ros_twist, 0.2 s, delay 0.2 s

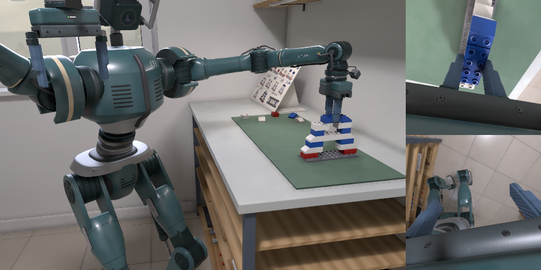R 314 -273 1194, 0 0 -100, 0 -100 0, 110. L 520 472 987, -1 1 -100, 82 -57 -1, 30. Base. Camera 920 -541 1266, -67 68 -31, 72 69 -4

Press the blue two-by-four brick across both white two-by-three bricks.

right_twist: {linear: {x: 0.000, y: 0.000, z: 0.000}, angular: {x: 0.00, y: 0.00, z: 0.00}}
right_gripper: {position: 0.110}
left_twist: {linear: {x: 0.000, y: 0.000, z: -0.009}, angular: {x: 0.00, y: 0.02, z: 0.00}}
left_gripper: {position: 0.000}
cmd_vel: {linear: {x: 0.000, y: 0.000}, angular: {z: 0.00}}
